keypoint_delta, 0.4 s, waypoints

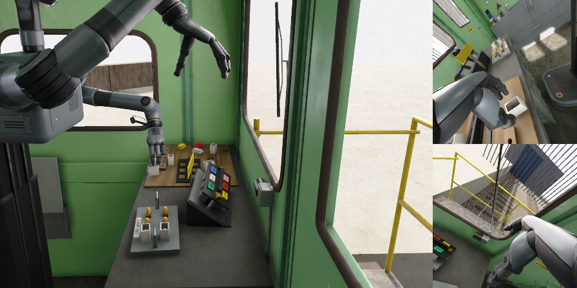R -37 120 947, 0 100 0, 100 0 -6, 96, tips 17 -13 122, 29 106 123, 6 107 125, -18 107 121. L -261 562 1489, 0 100 0, -31 0 95, 45, tips 17 -15 124, 26 -77 125, 6 -77 125, -13 -40 66. Base. Camera 639, 0 31 95, 100 -1 0

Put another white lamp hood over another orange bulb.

R500500500 L495516494502499494499499506t500497500i500503500m500503499r500501499 B500500500
